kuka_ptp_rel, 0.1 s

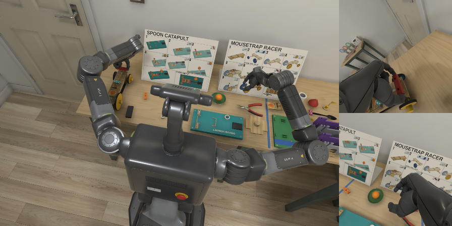R joints 74 67 -45 107 83 -73 44, 516 -279 209, 0 41 -91, 100 0 0, 19, tips 15 23 124, 15 71 126, 6 43 74, -10 41 66, -22 40 59. L joints 114 38 -121 69 77 -94 118, 595 411 103, 0 2 -100, 1 -100 -2, 36, tips 15 -12 124, 15 -82 125, 6 -45 63, -10 -42 56, -22 -41 51. Torso joints 217. Base. Camera -267 -39 1023, 55 10 -83, 21 -98 2

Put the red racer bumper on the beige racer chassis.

R: GRIP(18.8)
L: PTP_REL {A1 -0.25, A2 0.00, A3 0.03, A4 0.11, A5 -0.11, A6 0.13, A7 0.26}
L: GRIP(21.2)
